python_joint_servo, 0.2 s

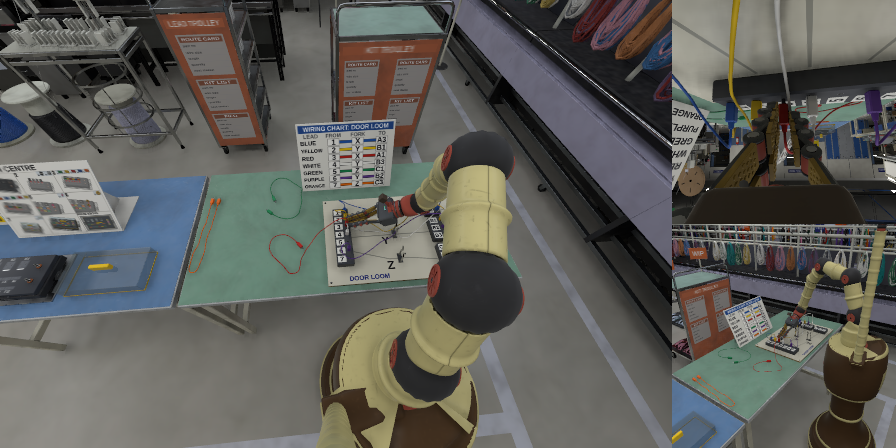R joints 27 21 50 86 67 65 25, 550 -5 79, 23 82 -53, -96 28 0, 12. Torso joints 278. Base. Head -13 57. Camera 46 174 896, 52 -12 -84, -22 -98 0
arm.servo_j([0.474, 0.368, 0.868, 1.501, 1.165, 1.137, 0.438])
arm.gripper.move(0.012)
torso.move(0.278)
base.move(0.000, 0.000, 0.000)
head.move(-0.219, 0.999)

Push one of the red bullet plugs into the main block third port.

arm.servo_j([0.473, 0.371, 0.868, 1.498, 1.164, 1.132, 0.439])
arm.gripper.move(0.000)
